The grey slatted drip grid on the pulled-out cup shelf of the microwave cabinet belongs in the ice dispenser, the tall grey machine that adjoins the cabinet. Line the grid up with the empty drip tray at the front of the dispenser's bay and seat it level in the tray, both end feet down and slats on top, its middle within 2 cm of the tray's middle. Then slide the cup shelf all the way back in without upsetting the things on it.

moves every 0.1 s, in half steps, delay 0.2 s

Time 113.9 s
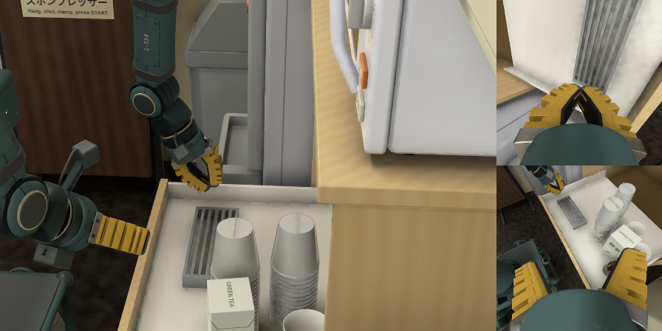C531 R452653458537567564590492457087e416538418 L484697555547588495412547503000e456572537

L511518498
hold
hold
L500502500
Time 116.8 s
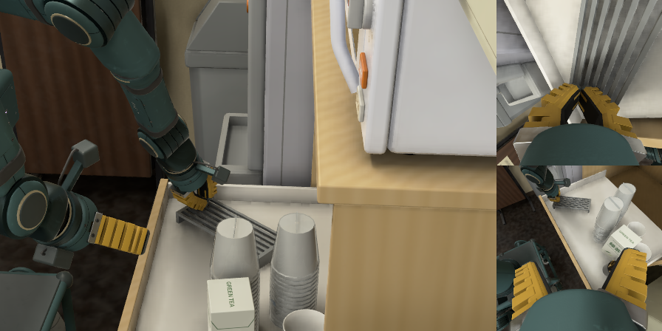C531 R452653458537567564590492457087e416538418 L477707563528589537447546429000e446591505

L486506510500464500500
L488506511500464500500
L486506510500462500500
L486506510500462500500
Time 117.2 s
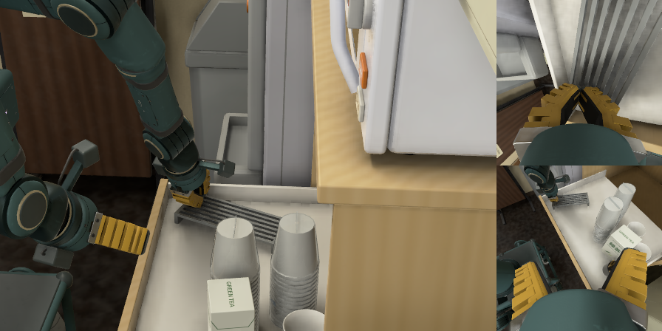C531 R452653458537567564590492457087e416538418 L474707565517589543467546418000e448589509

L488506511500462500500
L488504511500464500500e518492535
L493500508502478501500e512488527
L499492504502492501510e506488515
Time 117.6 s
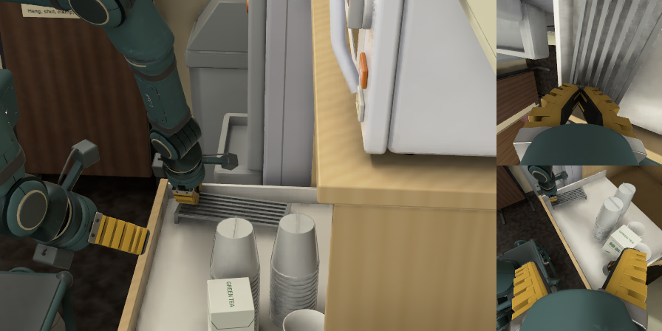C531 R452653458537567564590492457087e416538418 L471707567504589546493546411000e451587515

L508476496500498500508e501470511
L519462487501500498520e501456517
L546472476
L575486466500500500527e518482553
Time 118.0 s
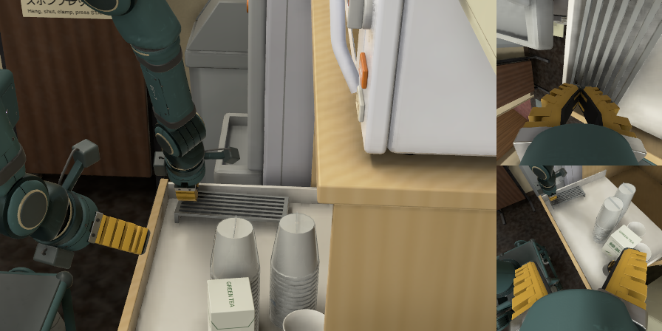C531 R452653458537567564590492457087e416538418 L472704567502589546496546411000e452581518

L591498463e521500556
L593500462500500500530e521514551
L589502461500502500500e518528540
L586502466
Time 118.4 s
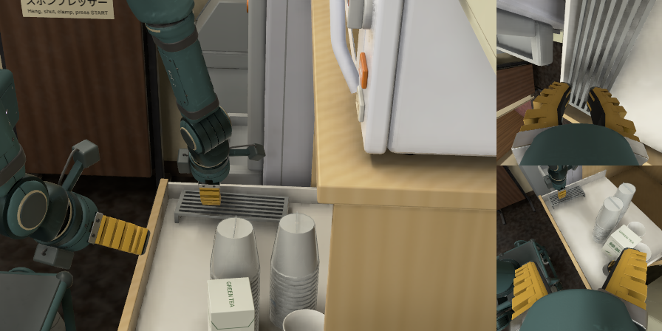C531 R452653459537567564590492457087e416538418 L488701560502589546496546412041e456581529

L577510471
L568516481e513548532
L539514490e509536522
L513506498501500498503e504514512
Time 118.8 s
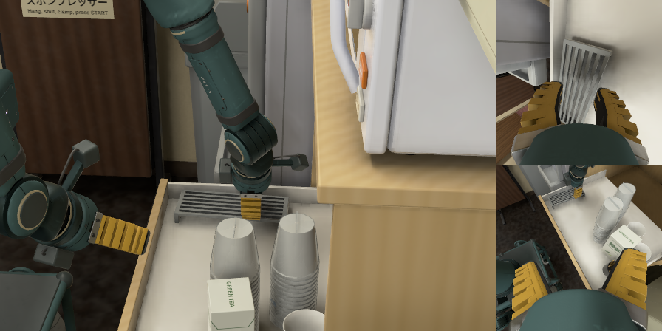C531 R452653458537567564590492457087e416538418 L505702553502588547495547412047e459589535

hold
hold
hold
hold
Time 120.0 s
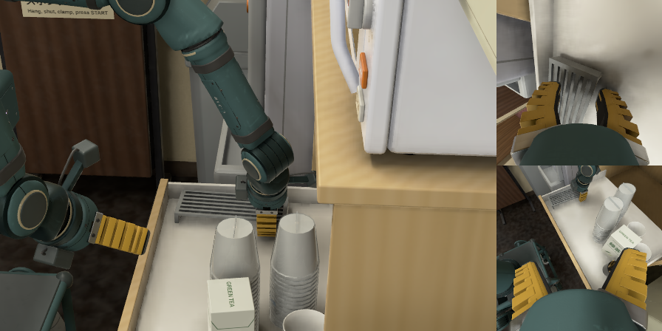C531 R452653458537567564590492457087e416538418 L509710555503588547495547412051e460597538

L502500526
L502498518
L501498509
L501490504
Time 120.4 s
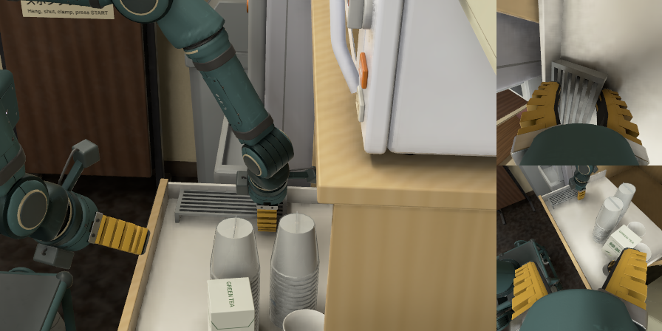C531 R452653458537567564590492457087e416538418 L509710559503588547495547412052e460597541

L501482504
L500474506
L499470508502500501500
L499468515e498470499
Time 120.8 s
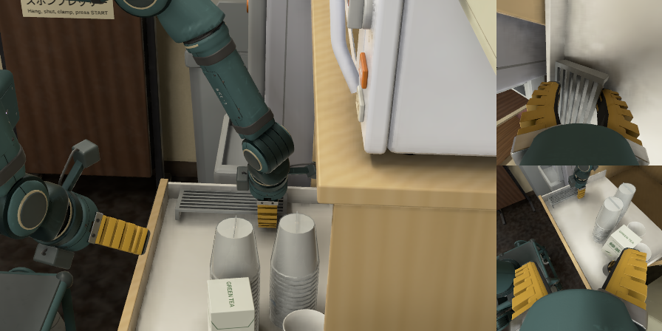C531 R452653458537567564590492457087e416538418 L509707559503589546495546412052e460594542

L501472517
L503474522
L501480523
L500488519
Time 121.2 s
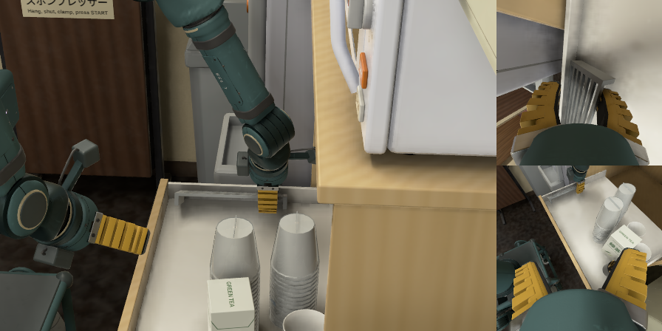C531 R452653458537567564590492457087e416538418 L509701563503588547495547412051e460588543

hold
hold
L503500499500500500460
L503500499500500500460
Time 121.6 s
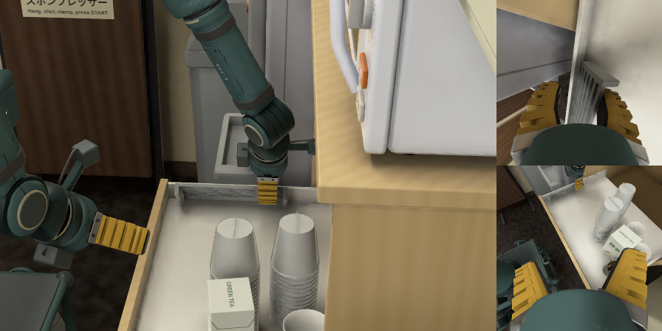C531 R452653458537567564590492457087e416538418 L509700565503588547495547412051e460587544

L500500500500500500460
hold
L500500500500500500460
L500498500500500500482
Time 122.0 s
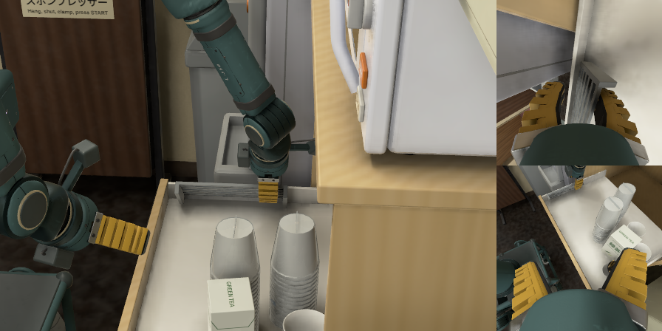C531 R452653458537567564590492457087e416538418 L509700565503588547495547412018e460587544

hold
L500500500
hold
hold
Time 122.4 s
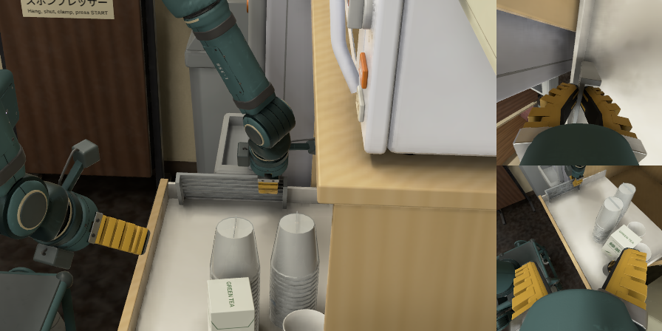C531 R452653458537567564590492457087e416538418 L509699565503588547495547412003e460586544

Le501500511
Le502500530
Le505504542
Le504506550
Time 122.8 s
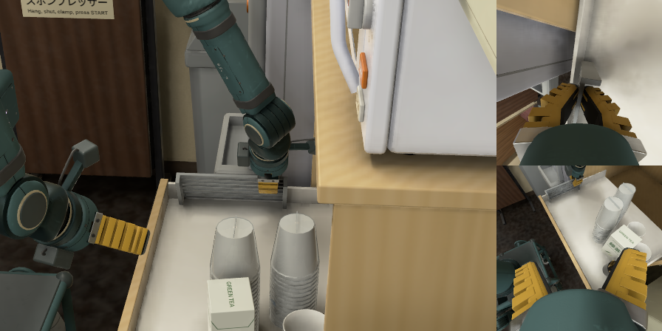C531 R452653458537567564590492457087e416538418 L509699565503588547495547412003e460586547

Le502508556
Le502512558
Le499514559
Le500522557
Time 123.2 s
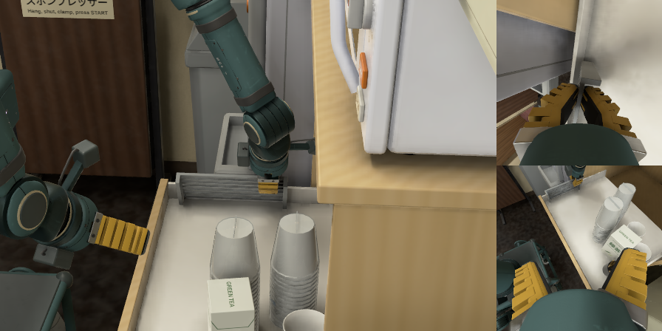C531 R452653458537567564590492457087e416538418 L509699565503588547495547412003e461587557

Le498526556
Le495528558
Le494532555
Le493536552
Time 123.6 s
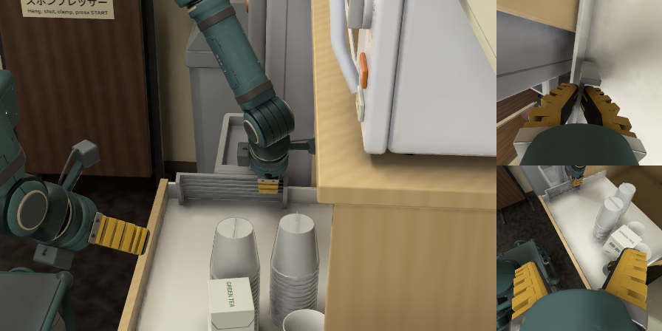C531 R452653458537567564590492457087e416538418 L509699565503588547495547412003e460592569

Le491538552
Re496500501 L500496500e489532545
L499474491e492502529
L497450484
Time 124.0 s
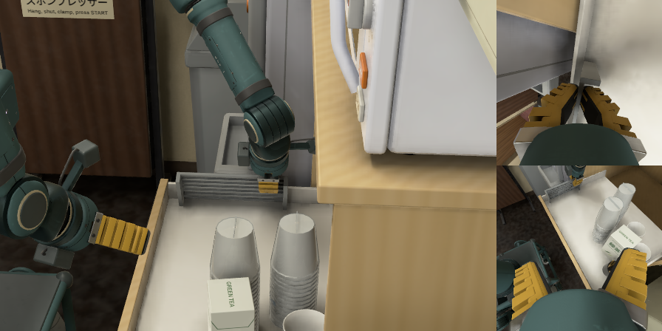C531 R452653458537567564590492456087e415538418 L509699565503588547495547412003e458598579

L487440483504504499500
L473440487509510499500
L457444496513516498500
L446452505518522498500
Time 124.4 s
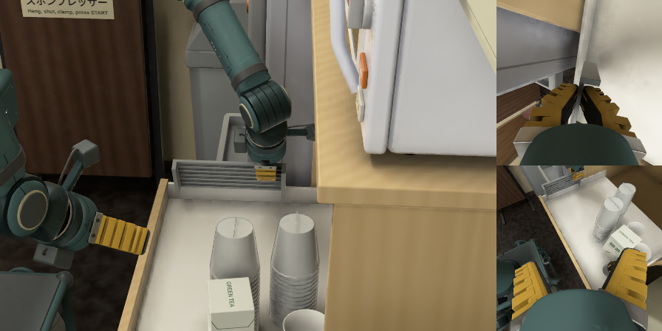C531 R452653458537567564590492457087e416538418 L505686561506586550491551414003e458589581

L447468514517528493500
L455482521516530491500
L460488524516532491500
L462490525516532491500
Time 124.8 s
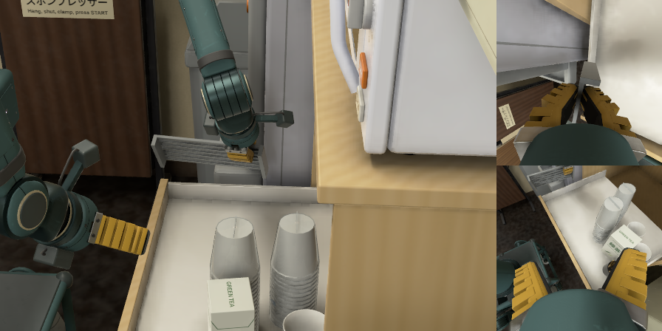C531 R452653458537567564590492457087e416538418 L496680564520580557480560423003e455577582

L462490525514530490500
L461490527514530490500e489484520
L465490528512530489500e489488521
L466492531511530487500
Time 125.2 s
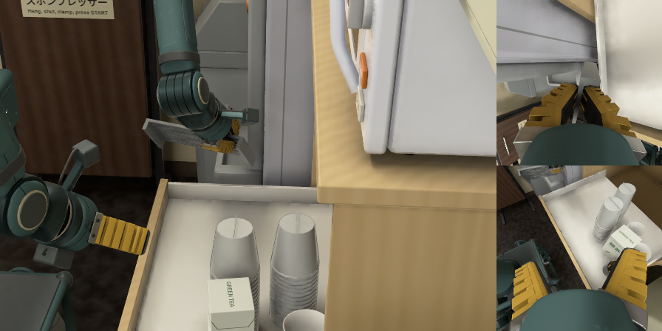C531 R452653458537567564590492457087e416538418 L487678569539571558468570436003e453572585

L469494534510530484500
L471496535508530484500
L475498538506530483500
L476500538502530482500
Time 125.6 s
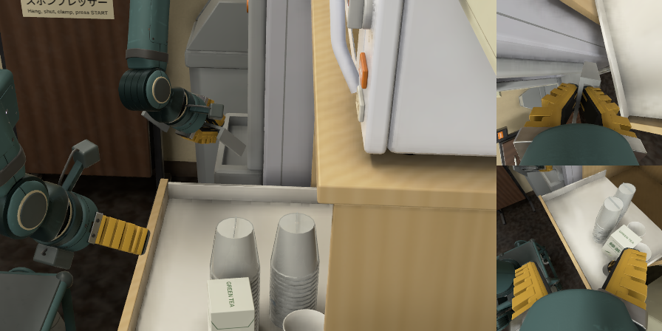C531 R452653458537567564590492457087e416538418 L481676576559562552463577448003e451571590

L480502540501530479500
L481504542499530478500e476524559
L485506544497528478500e473526561
L487506546497528478500e470526557
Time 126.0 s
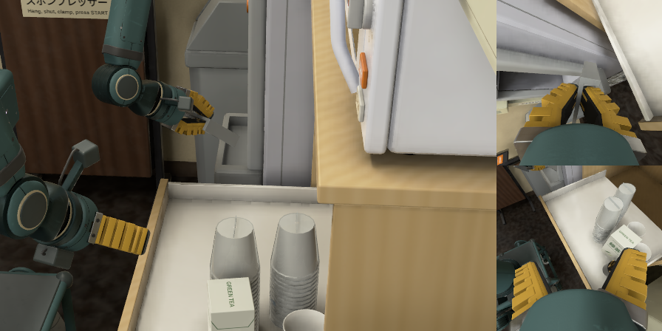C531 R452653458537567564590492457087e416538418 L476677585577552537465583457003e447574600

L487506546498530476500e472526552
L487506546496530475500
L490506547495528477500
L498508550494524479500
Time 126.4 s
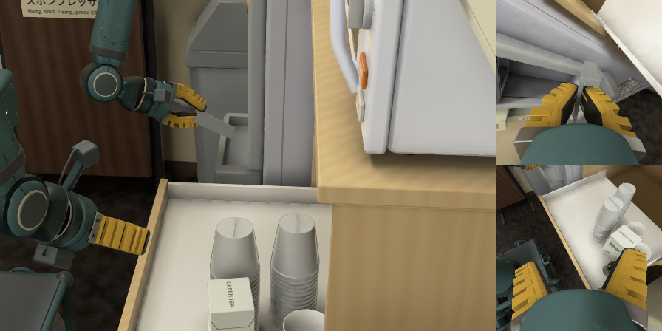C531 R452653458537567564590492457087e416538418 L473678594590539519470587461003e441579611

L505510553493520478500
L509512556491518478500
L514512558491516478500
L520514560488514479500e485542520
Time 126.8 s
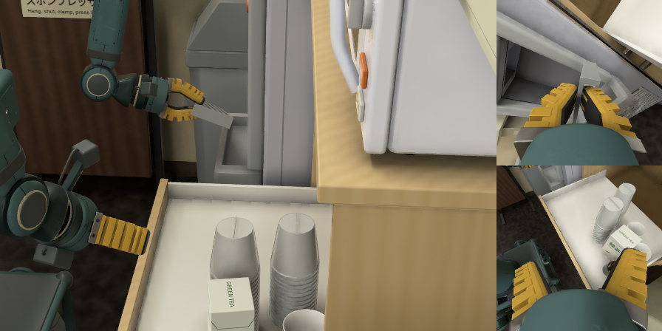C531 R452653458537567564590492457087e416538418 L474680606597524502479589460003e435585619

L524514561488512479500e485546518
L520512553489510482500
L511506531
L504502508499502497500
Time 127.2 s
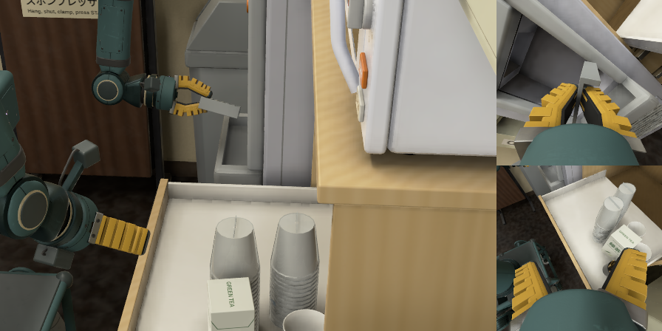C531 R452653459537567564590492457087e415538418 L478683619599508491488588454003e431594623

L501498498500500500500
hold
L506502500
L526506498501498496500
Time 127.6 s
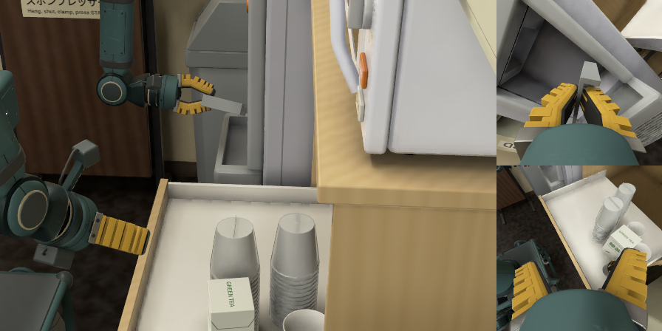C531 R452653458537567564590492457087e415538418 L479683619599508490488588454003e431595624

L542510495500496494500
L548514495500496494500
L544516496500498494500
L528522497502498494500
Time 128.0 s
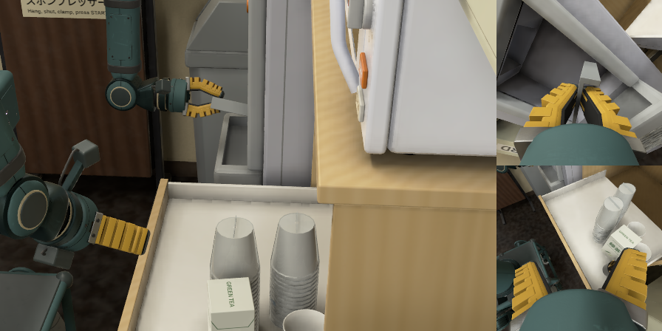C531 R452653458537567564590492457087e415538418 L486685618600504492493588454003e432599622

L516528497501498496500
L507534498501498498500
L500534500
L496534501502500501500
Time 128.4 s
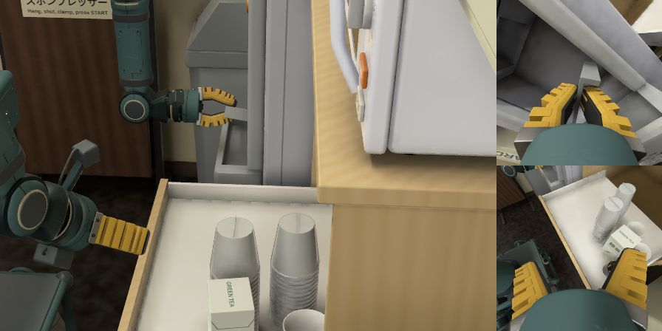C531 R452653458537567564590492457087e415538418 L490692618600501493496589454003e433606621

L496532499506500500500
L498532499515500501500
L498534499519500500500
L499534502521500501500
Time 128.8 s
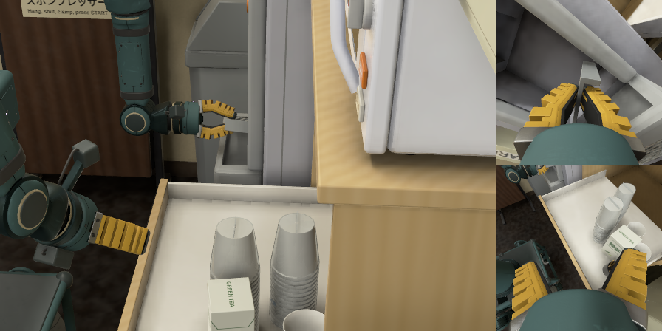C531 R452653458537567564590492457087e415538418 L490698618600502493496591459003e433613620

L499528502520500498514
L500516500513500500500
hold
hold
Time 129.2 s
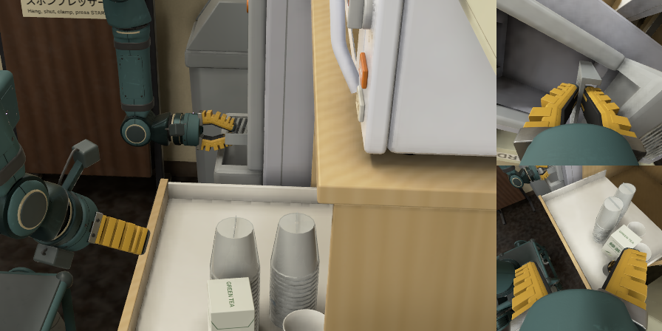C531 R452653458537567564590492457087e415538418 L490704618600502493496596471003e433618618

hold
hold
L500500500501500503510e506494494
L500500500506504515500
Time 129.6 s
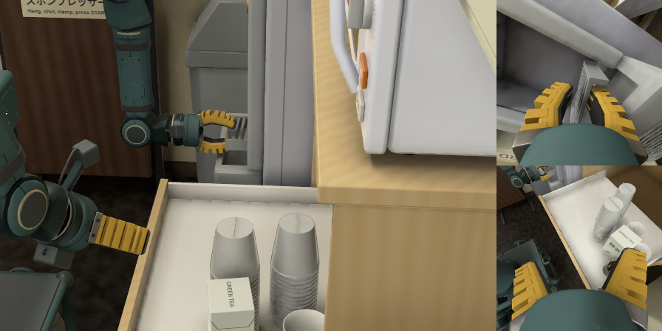C531 R452653458537567564590492457087e415538418 L490704618600503493496596471029e434618618

L501498498510508527506
L503498499511508531500
L505496497511508531504
L505498497510508533500
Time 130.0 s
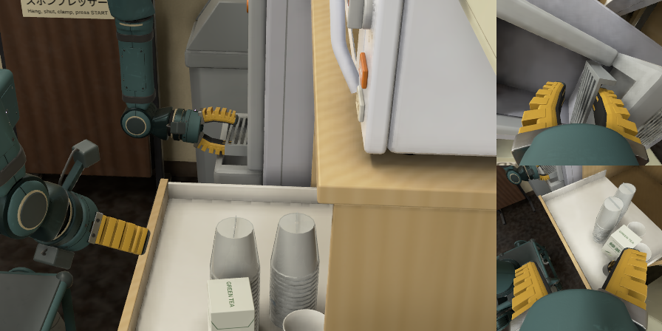C531 R452653458537567564590492457087e416538418 L490703618598518490480595477041e437610616

L507496498508508532500
L504500499508506532500
L504502499507506534500
L503506499507506534500
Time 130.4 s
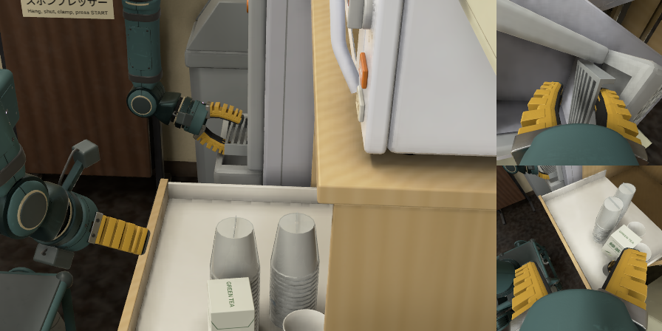C531 R452653458537567564590492457087e416538418 L491703617590541487457589485047e441599613

L500504500507506530500e520466471
L494504500506504521500
L489502501502502511500
L483502501501500504500
